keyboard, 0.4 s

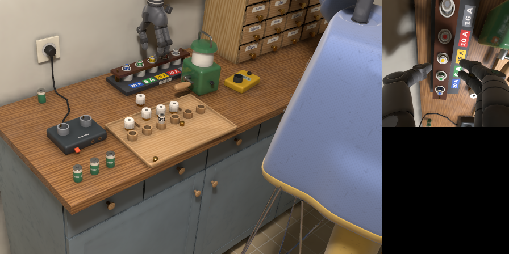R -66 841 1697, -1 100 -1, 69 0 -72, 62, tips 0 -43 176, 15 41 178, -15 41 178. Camera 1817, 5 57 82, 100 -9 0

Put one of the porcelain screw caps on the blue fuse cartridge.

> a12 r1 s93 q21
